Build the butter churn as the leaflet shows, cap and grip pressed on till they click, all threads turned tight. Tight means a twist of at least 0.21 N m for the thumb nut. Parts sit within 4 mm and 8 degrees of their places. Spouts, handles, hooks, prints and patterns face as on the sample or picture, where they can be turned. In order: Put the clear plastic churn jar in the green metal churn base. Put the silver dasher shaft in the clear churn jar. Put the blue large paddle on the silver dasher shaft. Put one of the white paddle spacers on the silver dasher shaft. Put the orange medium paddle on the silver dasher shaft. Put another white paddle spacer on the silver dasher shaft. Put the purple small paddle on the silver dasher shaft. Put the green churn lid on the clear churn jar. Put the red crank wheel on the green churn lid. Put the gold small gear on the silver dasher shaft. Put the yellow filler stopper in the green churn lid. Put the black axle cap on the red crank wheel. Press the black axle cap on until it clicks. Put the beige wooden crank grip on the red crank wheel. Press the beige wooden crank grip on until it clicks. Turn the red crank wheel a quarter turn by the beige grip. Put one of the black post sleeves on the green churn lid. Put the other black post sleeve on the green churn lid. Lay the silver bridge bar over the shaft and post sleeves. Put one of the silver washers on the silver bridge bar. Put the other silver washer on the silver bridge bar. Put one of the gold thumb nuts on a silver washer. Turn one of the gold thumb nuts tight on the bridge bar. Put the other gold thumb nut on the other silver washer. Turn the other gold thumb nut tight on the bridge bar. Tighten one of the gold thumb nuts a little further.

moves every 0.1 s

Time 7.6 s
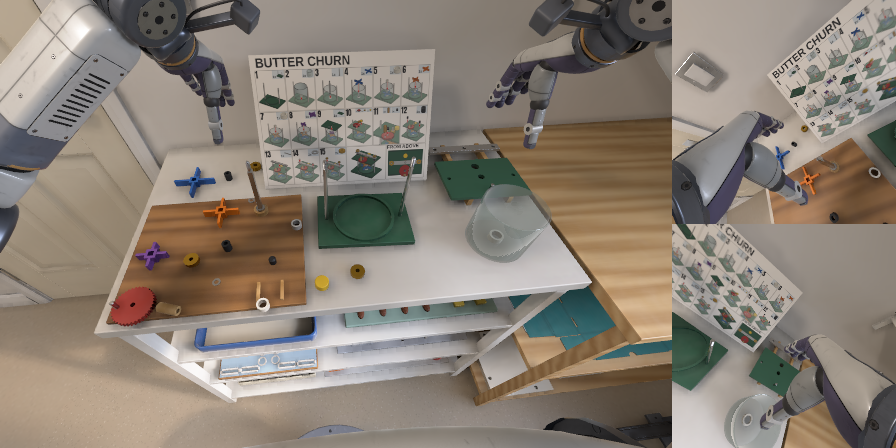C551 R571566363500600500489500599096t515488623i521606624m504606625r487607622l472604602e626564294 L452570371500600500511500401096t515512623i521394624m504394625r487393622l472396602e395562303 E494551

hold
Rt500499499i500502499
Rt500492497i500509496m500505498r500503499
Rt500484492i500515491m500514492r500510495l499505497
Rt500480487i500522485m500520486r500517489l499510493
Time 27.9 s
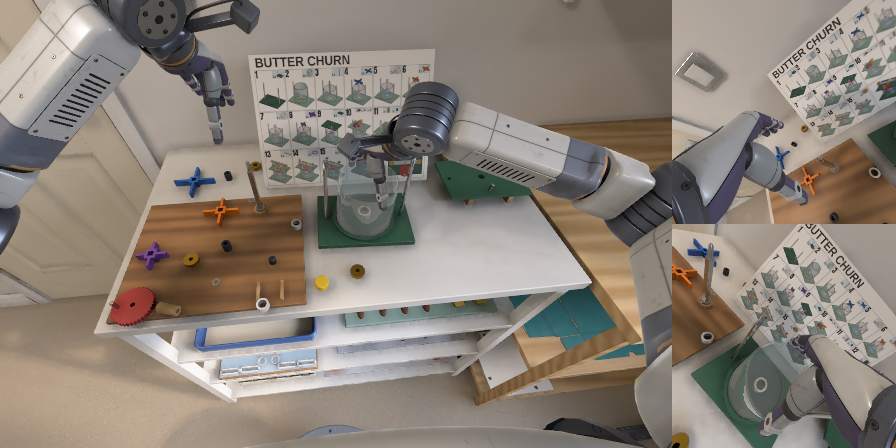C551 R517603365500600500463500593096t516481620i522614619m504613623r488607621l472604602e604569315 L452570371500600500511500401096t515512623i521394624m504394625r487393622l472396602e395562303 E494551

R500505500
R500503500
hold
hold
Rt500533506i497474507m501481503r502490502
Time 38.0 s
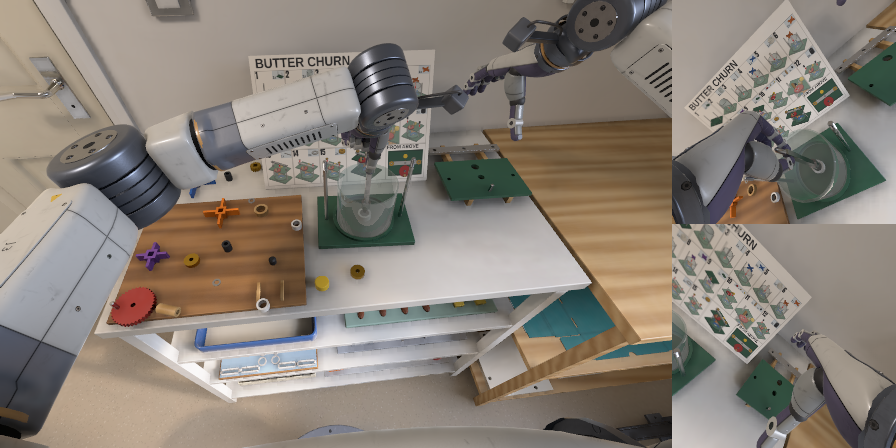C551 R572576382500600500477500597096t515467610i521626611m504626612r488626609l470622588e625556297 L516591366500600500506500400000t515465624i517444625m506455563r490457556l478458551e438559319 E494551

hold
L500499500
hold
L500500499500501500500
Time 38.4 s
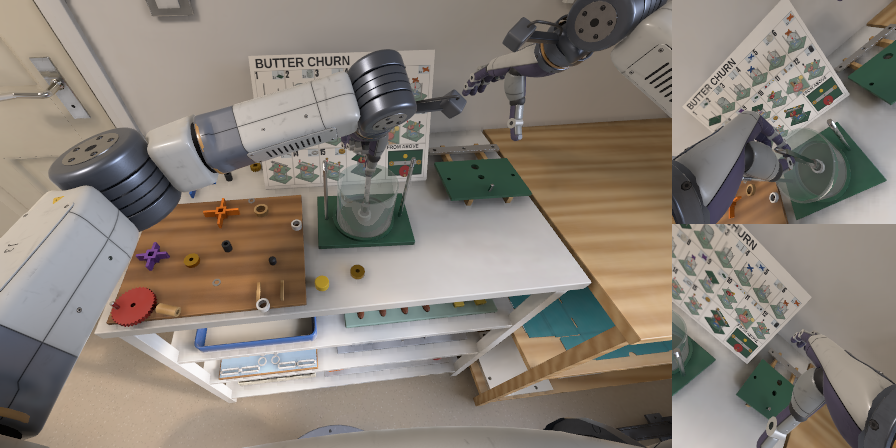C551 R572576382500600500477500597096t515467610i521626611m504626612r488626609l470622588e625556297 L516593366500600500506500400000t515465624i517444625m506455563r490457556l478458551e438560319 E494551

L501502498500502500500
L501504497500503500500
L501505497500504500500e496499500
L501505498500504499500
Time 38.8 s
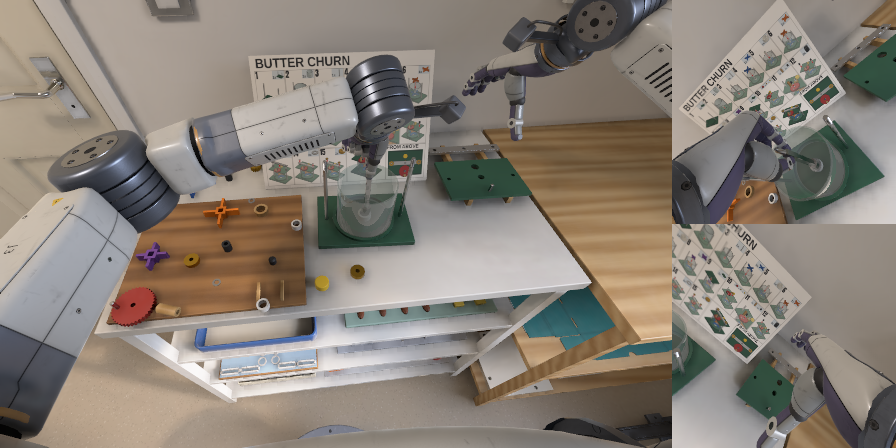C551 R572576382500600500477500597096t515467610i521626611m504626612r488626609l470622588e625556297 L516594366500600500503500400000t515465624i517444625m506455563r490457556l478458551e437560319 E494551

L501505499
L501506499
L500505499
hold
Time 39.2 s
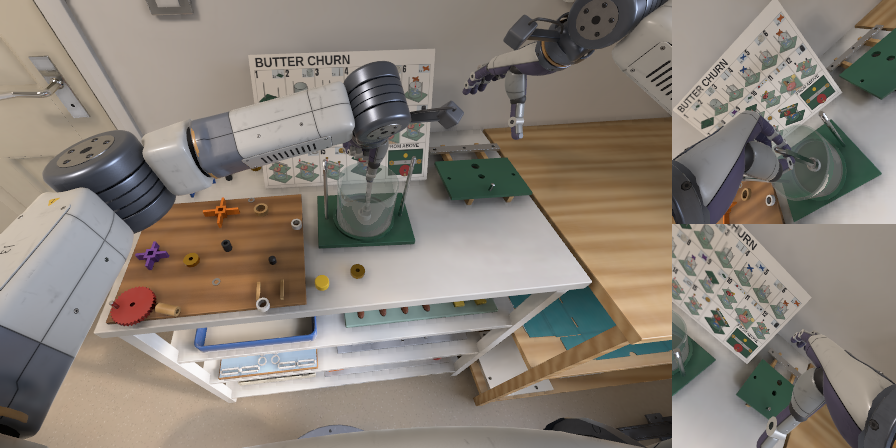C551 R572575382500600500477500597096t515467610i521626611m504626612r488626609l470622588e625555297 L517595365501600500500500400000t515465624i517445625m506455563r490457556l478458551e436560319 E494551

hold
hold
L500498500
L500495500
L500491500
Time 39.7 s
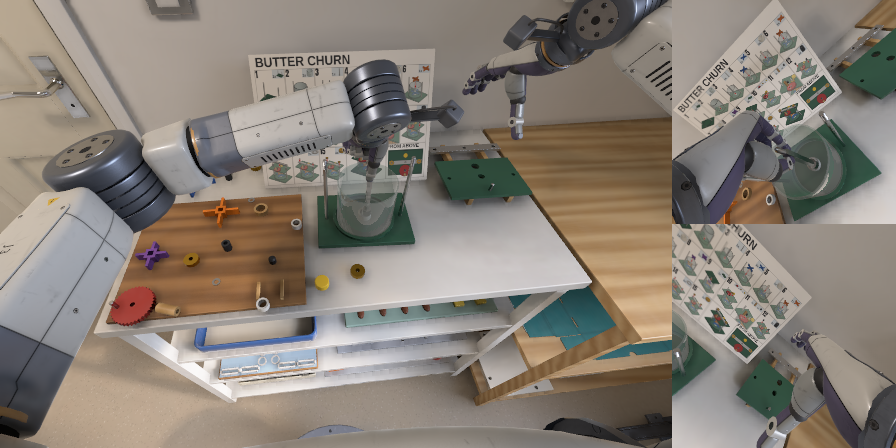C551 R572575382500600500477500597096t515467610i521626611m504626612r488626609l470622588e625556297 L517595365501600500500500400000t515465624i517444625m506455563r490457556l478458551e436560319 E494551

L500490500
L500492499
hold
hold
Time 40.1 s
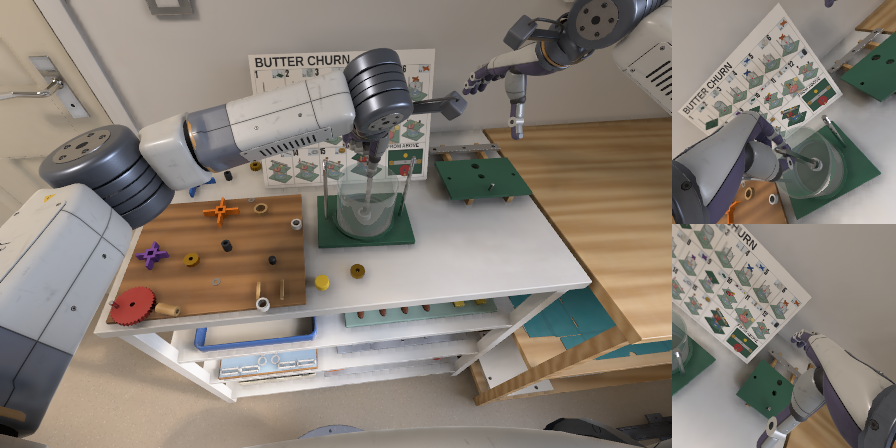C551 R572575382500600500477500597096t515467610i521626611m504626612r488626609l470622588e625556297 L517592365501600500500500400000t515465624i517444625m506455563r490457556l478458551e436559319 E494551

hold
L500503501
L499505502
L499507502
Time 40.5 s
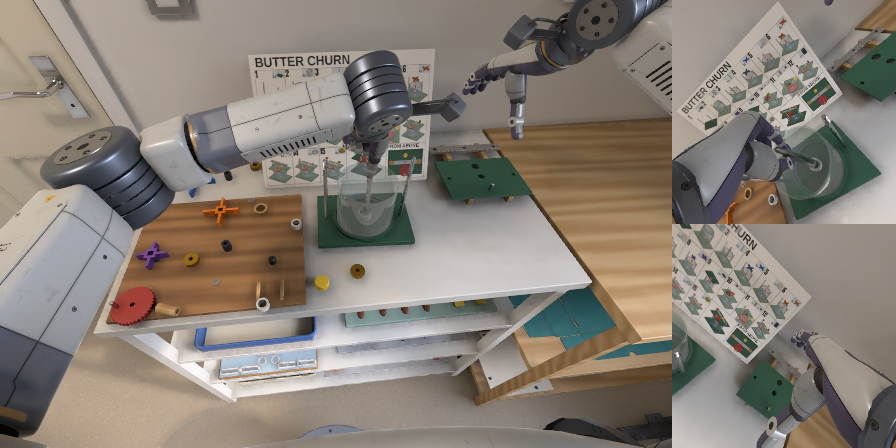C551 R572575382500600500477500597096t515467610i521626611m504626612r488626609l470622588e625556297 L517593365501600500500500400000t515465624i517444625m506455563r490457556l478458551e436559319 E494551

L498506502
L499506501
L499505501
L500504500
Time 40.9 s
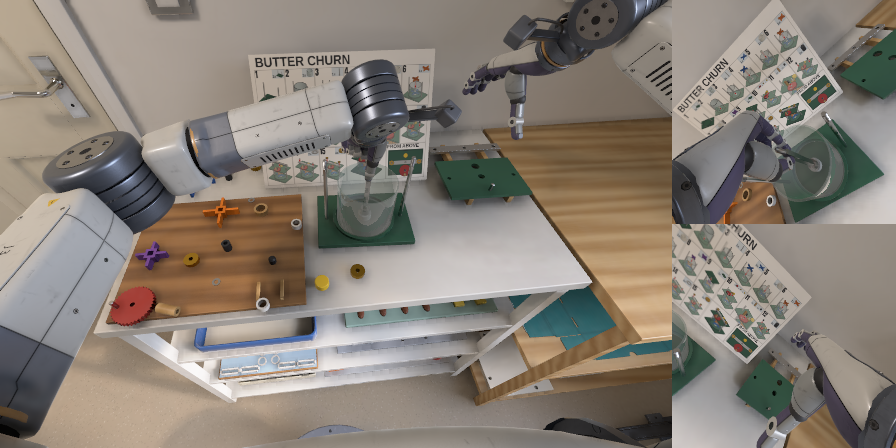C551 R572575382500600500477500597096t515467610i521626611m504626612r488626609l470622588e625556297 L516595366501600500500500400000t515465624i517444625m506455563r490457556l478458551e436561319 E494551

hold
hold
hold
L500504500
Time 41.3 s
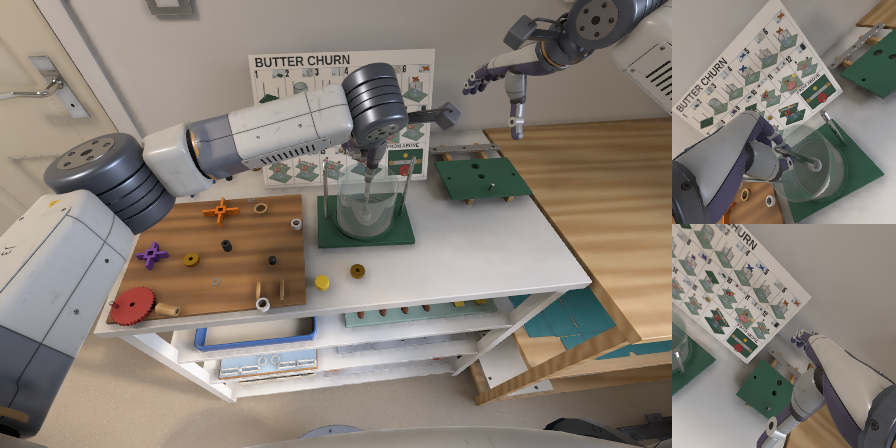C551 R572575382500600500477500597096t515467610i521626611m504626612r488626609l470622588e625556297 L516596366501600500500500400000t515465624i517444625m506455563r490457556l478458551e436561319 E494551

L500508500t502492498i501507498
L500507500t501497499i500502499
Lt500501500i500499500
Lt500503500i500497500
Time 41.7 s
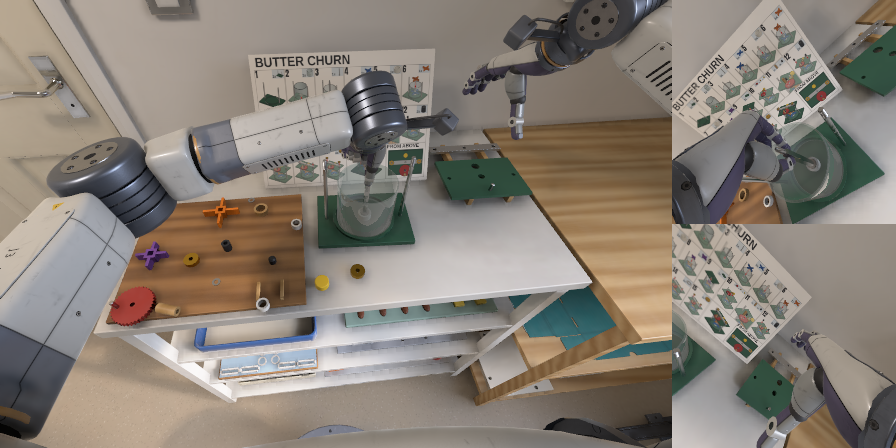C551 R572575382500600500477500597096t515467610i521626611m504626612r488626609l470622588e625555297 L516598366501600500500500400002t516466624i516443626m506455563r490457556l478458551e436562318 E494551

Lt500505500i500495500
Lt500508500i499491500m500502503r500502504l500501504
Lt500505500i499493500m500502505l500501503
Li499496500m500501508r500502507l501502506
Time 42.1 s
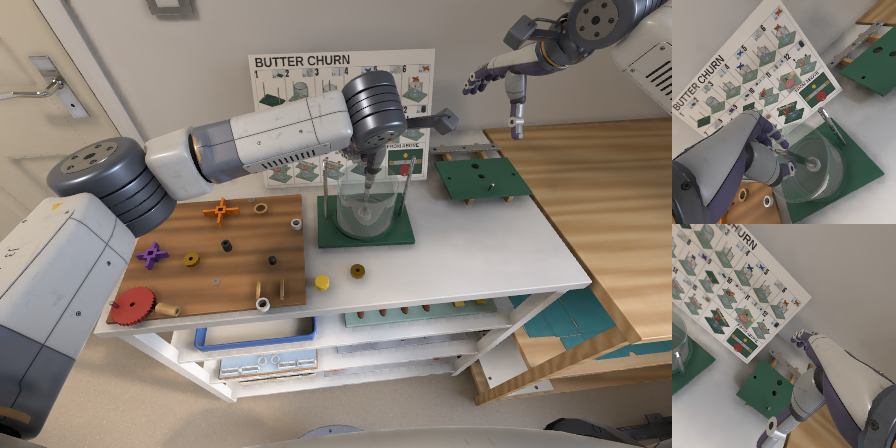C551 R572575382500600500477500597096t515467610i521626611m504626612r488626609l470622588e625556297 L516598366501600500500500400012t515473624i516435626m506457567r490459559l478460554e436562319 E494551

Lr500501504l500501503
Lm500500504r500500504
Lm500500502r500500502l500500502
Lm500500502r500500502
Lm500500502r500500502
Lm500499502l501500502
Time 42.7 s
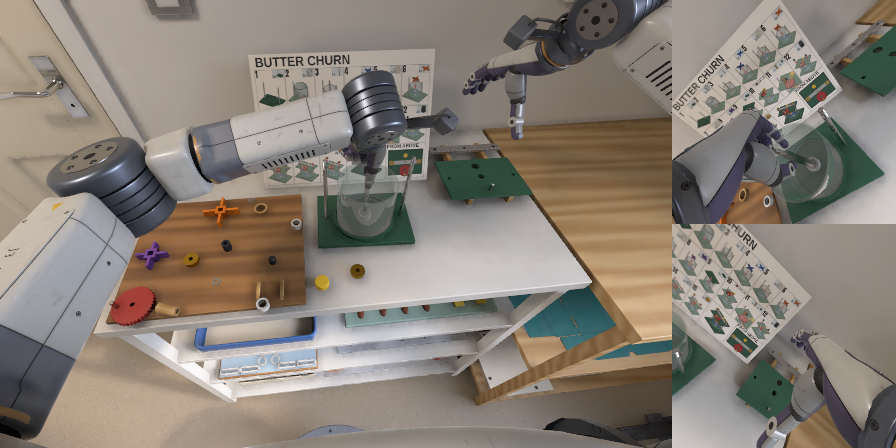C551 R572575382500600500477500597096t515467610i521626611m504626612r488626609l470622588e625556297 L516598366501600500500500400012t515473624i515434626m507457574r490459565l478461558e436562319 E494551

Lr500501501
hold
L500497500
L500491500
L500482500
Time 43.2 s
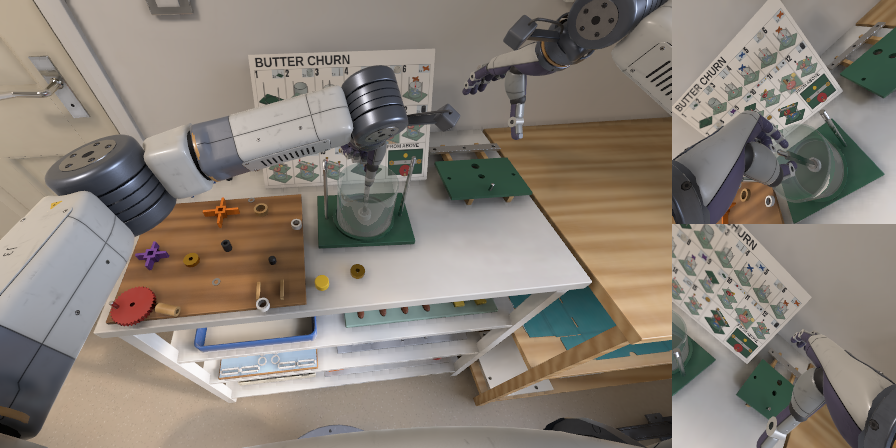C551 R572575382500600500477500597096t515467610i521626611m504626612r488626609l470622588e625556297 L516597366501600500500500400013t515473624i515434626m507456574r490460566l479461560e436562319 E494551

L500474500
L500472500
L500475500e501483501
L500485500
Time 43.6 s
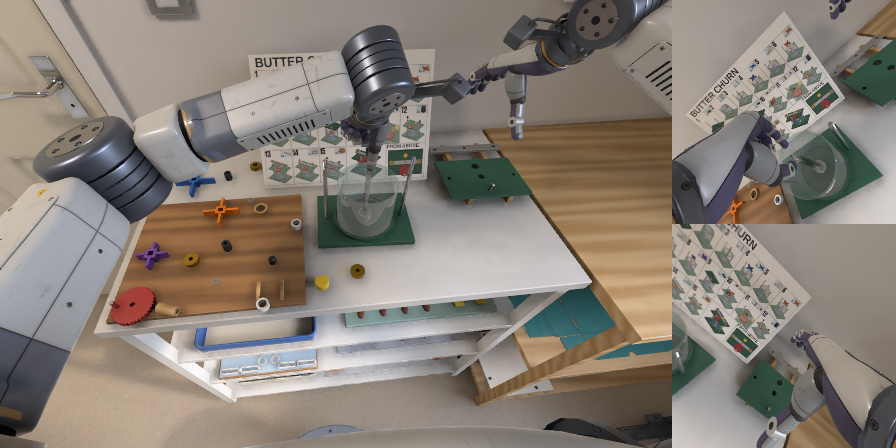C551 R572575382500600500477500597096t515467610i521626611m504626612r488626609l470622588e625556297 L516587366501600500500500400013t515473624i515434626m507456574r490460566l479461560e437556319 E494551

L500493500
hold
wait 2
Lt499501500i500498500
Lt499509502i500488502m499499512
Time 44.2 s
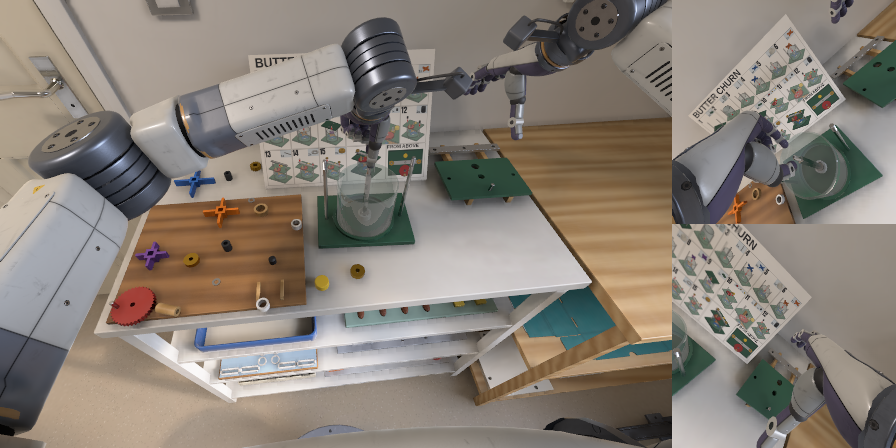C551 R572576382500600500477500597096t515467610i521626611m504626612r488626609l470622588e625556297 L516585366501600500500500400014t515473624i515433626m506456575r490460566l479461560e437555319 E494551

Lt499523502i503475502m498489533
Lt500533500i506467500m498462547
Lt501530497i505473497m498442537
Lt501519496i506484496m502453517
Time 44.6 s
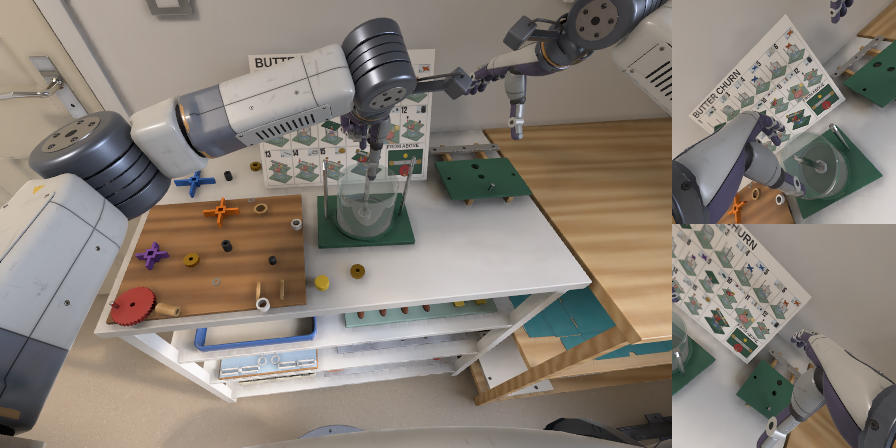C551 R572576382500600500477500597096t515467610i521626611m504626612r488626609l470622588e625556297 L516585366501600500500500400077t515504625i520401626m504423623r490460566l479461560e437555319 E494551

Li503493498m502471502
Lm502489500
Li501499500
hold
hold
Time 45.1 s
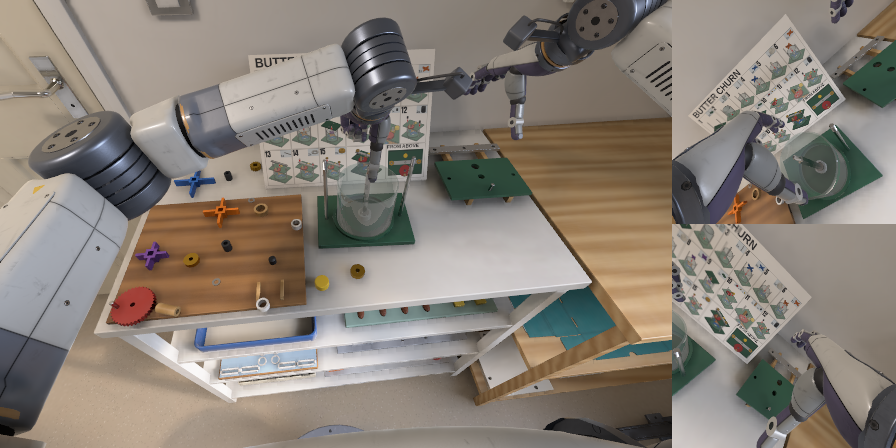C551 R572576382500600500477500597096t515467610i521626611m504626612r488626609l470622588e625556297 L516585366501600500500500400096t515512623i524394624m506394626r490460566l479461560e437555319 E494551

hold
hold
L495498506498496501500t500494502i500505501m500503500
L489497514496490502500t500482502i500515501m500512500
L479500524492482503500i500515501
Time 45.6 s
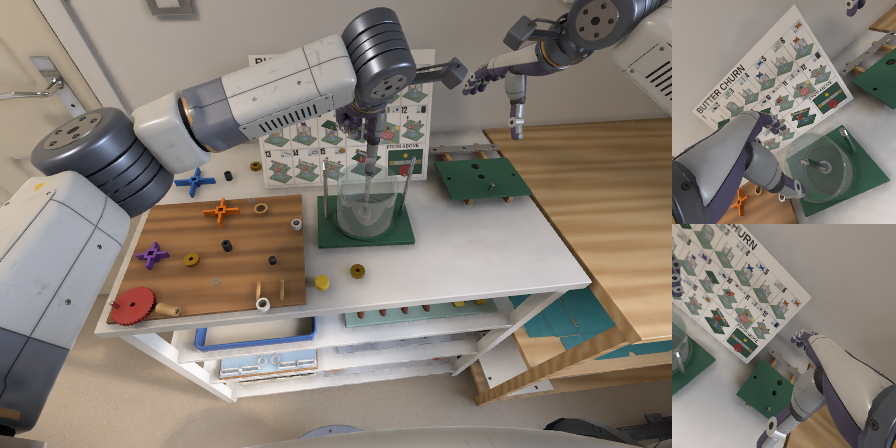C551 R572576382500600500477500597096t515467610i521626611m504626612r488626609l470622588e625556297 L513585369499600496509496400084t515501625i524405626m506401626r490460566l479461560e438554319 E494551

L471507529489476504500i500512500m500511500
L463518530487472504500t500492499i500511500m500512500e512494501
Re501498499 L458526527486469503500t500490500i500511500m500512500e509488500
Re501498500 L452533523485468501500t500495500i500504500m500512500e503486500
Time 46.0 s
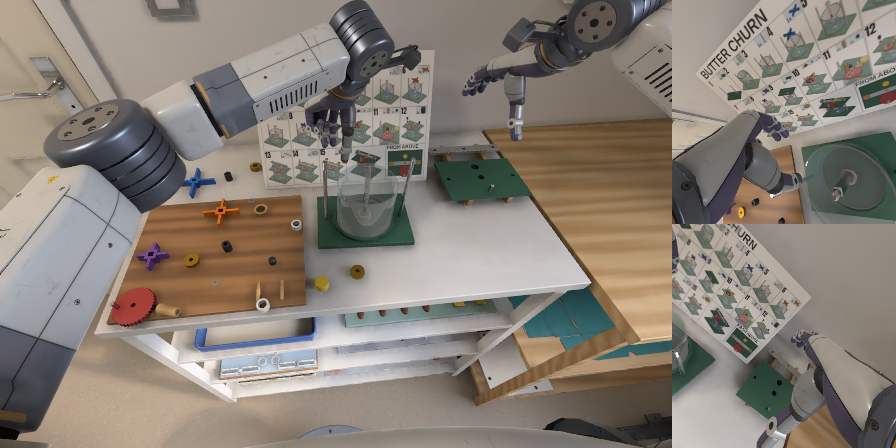C551 R572576382500600500477500597096t515467610i521626611m504626612r488626609l470622588e625555297 L498593379500597477546480414056t515489625i524419626m506416626r490460566l479461560e443551319 E494551

L451536517486468499500t500496500i500504500m500505500e502497501
L450539511487470498500t499500500i500501500m500500499e495512500
L454538505488473497500t500495499i500504499m500501499r500500499l500500499e491519499
L463531501491480497500t499500500i500501500m500502500r500499500l500501500
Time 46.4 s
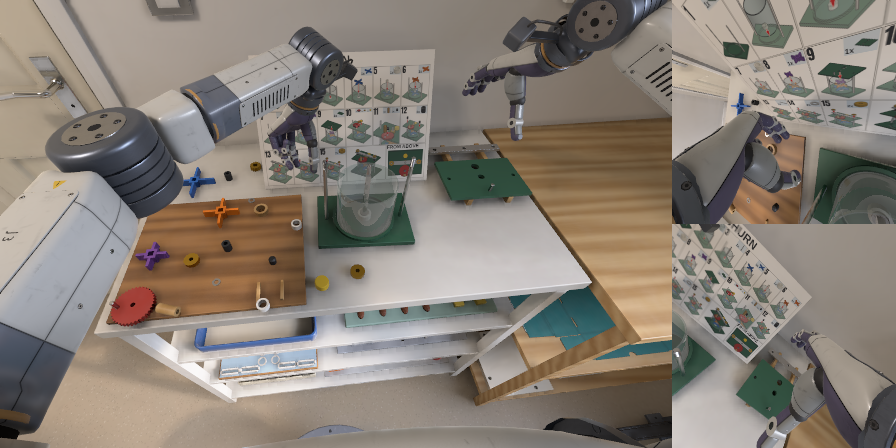C551 R572576382500600500477500597096t515467610i521626611m504626612r488626609l470622588e625555296 L480607383516592463574464443050t515485624i524422625m506419625r490460565l479461559e441554319 E494551

L475521499494486498500t500496500i500503500m500505500r500500499l500500499
L487511499497493499500t500501500i500499500m500501500r500500501l500500501
hold
Lt500501500i500499500
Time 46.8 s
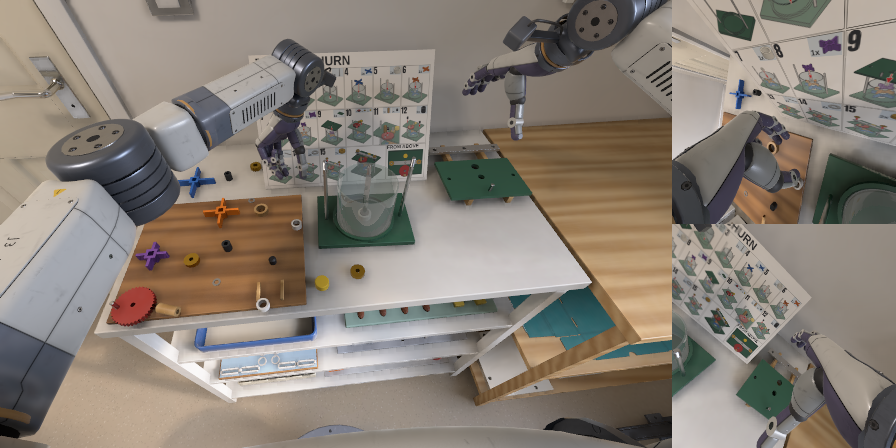C551 R572576382500600500477500597096t515467610i521626611m504626612r488626609l470622588e625555297 L476611382521590461578461451049t515485624i524421625m506421625r490460566l478461560e439557319 E494551

hold
hold
L494498501501504500500
L487497503502510501500
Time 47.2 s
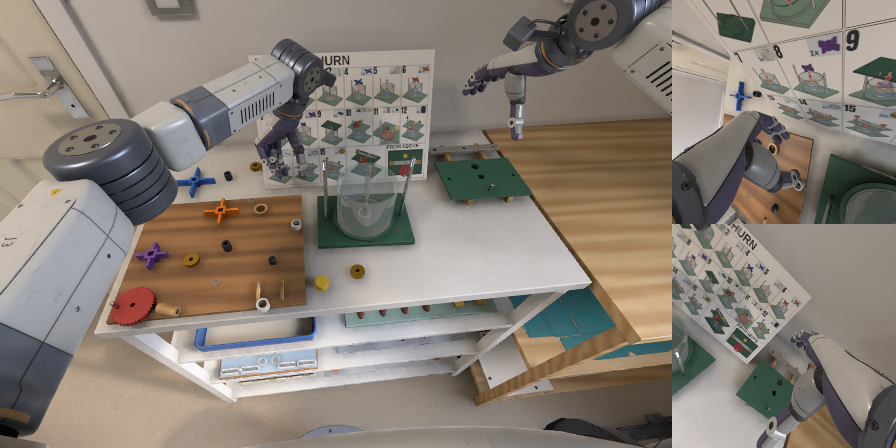C551 R572576382500600500477500597096t515467610i521626611m504626612r488626609l470622588e625555297 L475611383520590461577461450049t515485624i524421625m506421625r490460566l478461560e438557319 E494551

L476496505505517502500
L468496507506524502500
L461497508508529502500
L457499509509531501500e448497487
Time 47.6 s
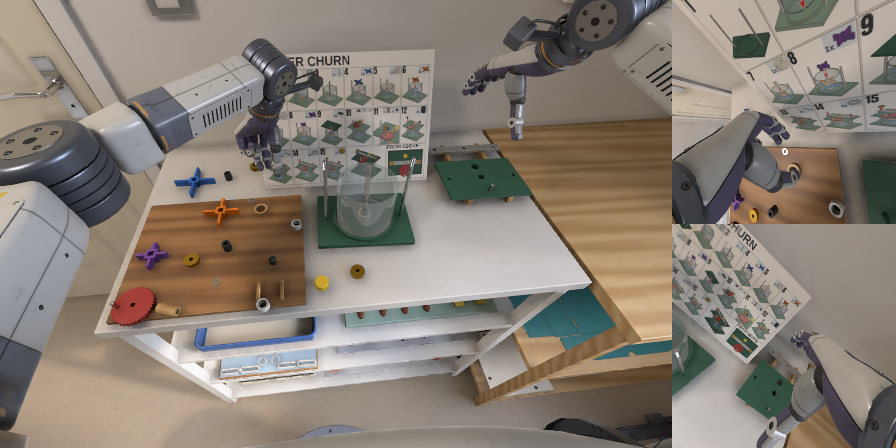C551 R572576382500600500477500597096t515467610i521626611m504626612r488626609l470622588e625555296 L461609386504594466555469423049t515485624i524421625m506421625r490460566l478461560e425556317 E494551

L456502508509532500500e446498483
L455504508509532499500
L456506508509532498500
L455507509509532497500
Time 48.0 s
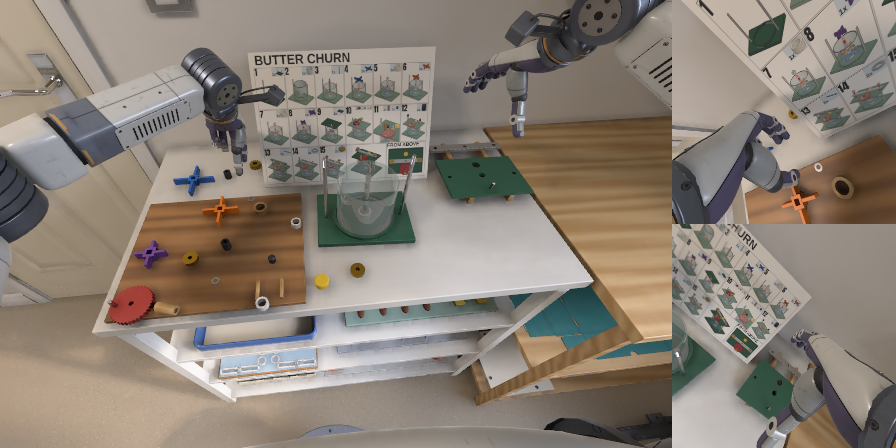C551 R572574382500600500477500597096t515467610i521626611m504626612r488626609l470622588e625555297 L443610390493597478516480403049t515485624i524421625m506421625r490460566l478461560e404555309 E494551

L454509508508533496500
L453511508507533495500
L454512508507532494500e473512478
L454514509507532494500
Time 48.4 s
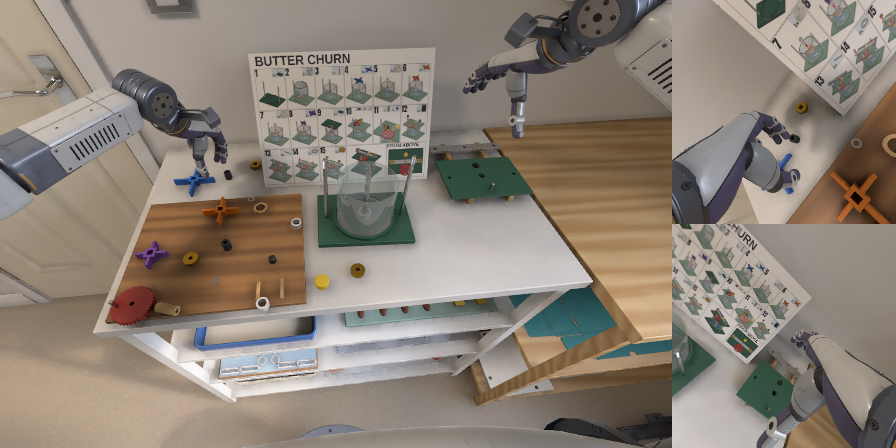C551 R572575382500600500477500597096t515467610i521626611m504626612r488626609l470622588e625555297 L425615393493599491472490405049t515485624i524421625m506421625r490460566l478461560e390562300 E494551

L456515509506531494500
L459518508505528494500
L469516506504522495500
L479513504503515497500
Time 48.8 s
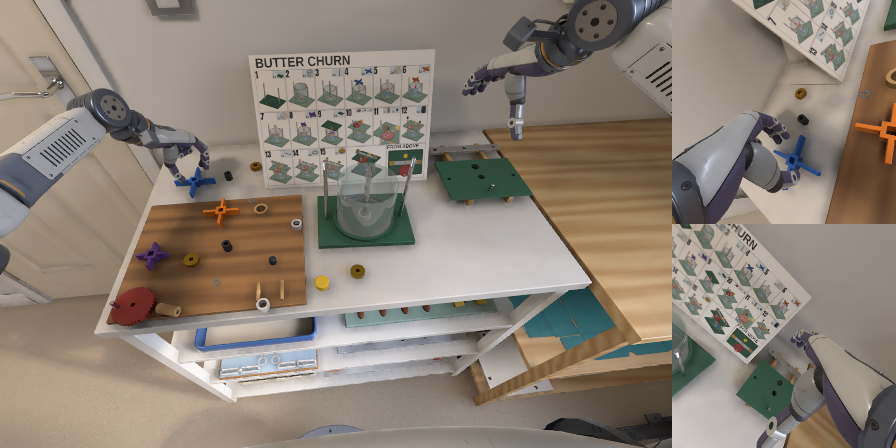C551 R572576382500600500477500597096t515467610i521626611m504626612r488626609l470622588e625555296 L411622396499600499441499419049t515485624i524421625m506421625r490460566l478461560e390568297 E494551

L490507502501508499500
hold
L500500500500501500500
hold
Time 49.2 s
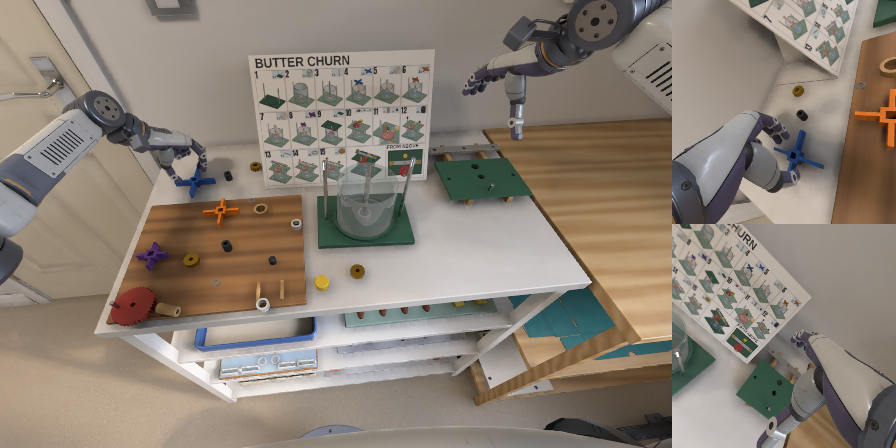C551 R572576382500600500477500597096t515467610i521626611m504626612r488626609l470622588e625555297 L409623397500600500437500422049t515485624i524421625m506421625r490460566l478461560e391570299 E494551

hold
hold
L501508500
L501516500
L501519500
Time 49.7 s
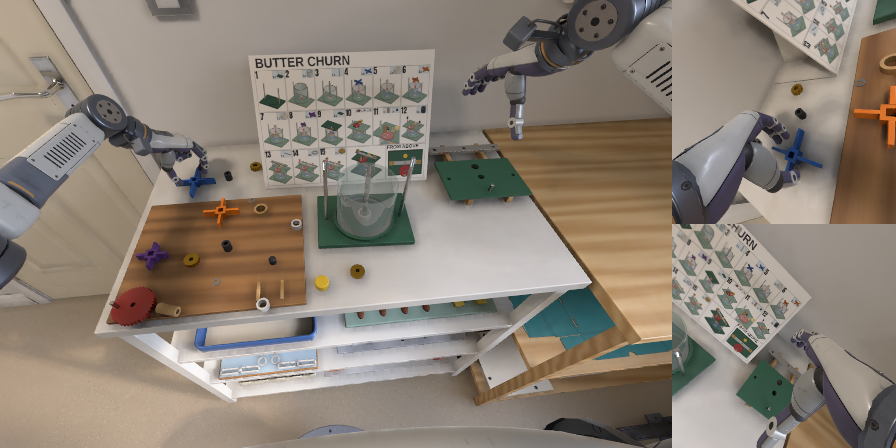C551 R572576382500600500477500597096t515467610i521626611m504626612r488626609l470622588e625555297 L409626397500600500437500422049t515485624i524421625m506421625r490460566l478461560e392571299 E494551

L500514500
L500507500
hold
hold
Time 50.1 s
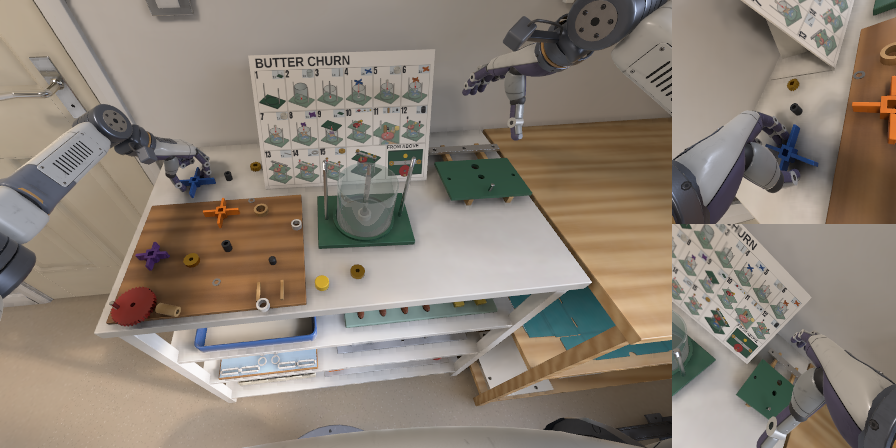C551 R572576382500600500477500597096t515467610i521626611m504626612r488626609l470622588e625555297 L409629397500600500437500422049t515485624i524421625m506421625r490460566l478461560e393573299 E494551

Lt500494500i500506500m500505500
Lt500489500i500511500m500511500
Lt500496500i500504500m500505500
Lt501486497i499506499m500505499r500500499l500500499
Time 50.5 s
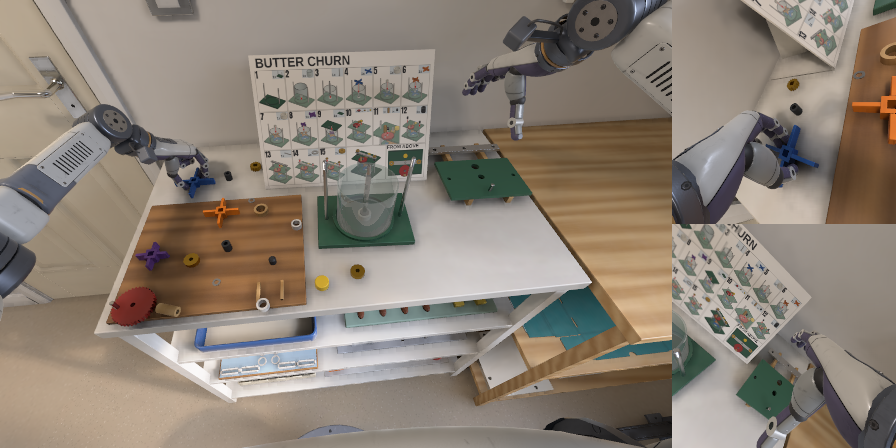C551 R572576382500600500477500597096t515467610i521626611m504626612r488626609l470622588e625555297 L409629397500600500437500422034t515478625i524429625m506429625r490460566l478461560e393573299 E494551

Lt500497500i500503500m500504500r499500500
Lt500497500r499500500
Lt500492498i500504499m500504499
Lt503470489i498513496m500511495r500500497l501500498
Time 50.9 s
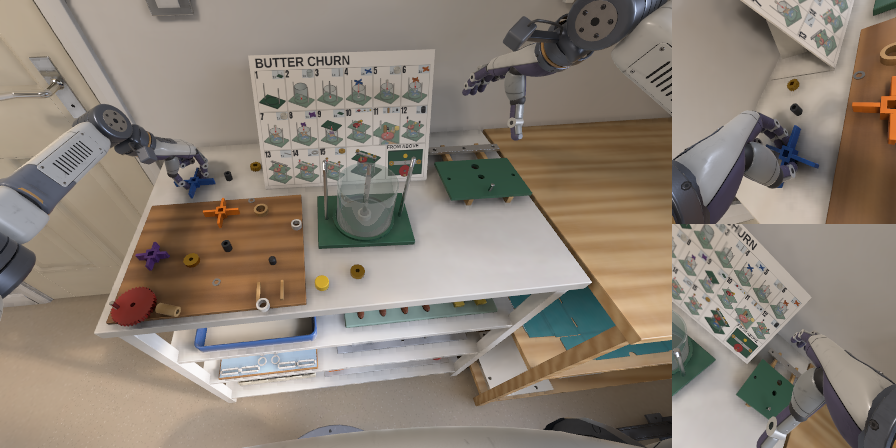C551 R572576382500600500477500597096t515467610i521626611m504626612r488626609l470622588e625555297 L409629397500600500437500422027t515474624i524432625m506431625r489460566l478461559e393573299 E494551

Lt505457479i497520493m499518491r501500497
Lt505463483i498518494m499517493r501500497l501499497
Lt504469486i499518494m499518493r500500497
Lt502478492i500515496m499514495r500500497l501499498
